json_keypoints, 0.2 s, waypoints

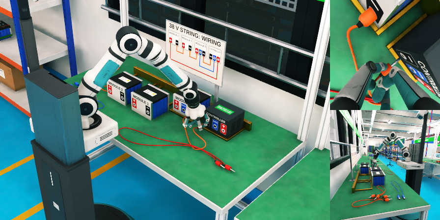R 572 -257 53, 32 0 -95, -1 -100 -1, 22, tips 0 -5 145, -20 6 94, 7 23 147, -14 23 152, -26 -8 108. Base. Camera -927 -1485 1394, 60 59 -54, 70 -71 1
{"arm": {"points": [533.3, -257.4, 167.1, 571.8, -236.5, 53.5, 571.3, -278.0, 53.3], "thumb": [0.0, -4.7, 144.8], "index": [-20.1, 5.9, 93.5], "middle": [6.5, 23.3, 146.6], "ring": [-14.3, 23.4, 151.7], "little": [-25.6, -8.1, 108.4]}, "base": [0.0, 0.0, 0.000]}

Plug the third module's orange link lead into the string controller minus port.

{"arm": {"points": [542.5, -257.4, 168.5, 576.1, -244.5, 53.2, 575.3, -270.8, 53.1], "thumb": [0.0, 16.6, 128.3], "index": [-19.9, 6.0, 93.9], "middle": [3.7, 2.6, 137.4], "ring": [-11.5, 11.5, 147.7], "little": [-26.3, -8.1, 108.7]}}
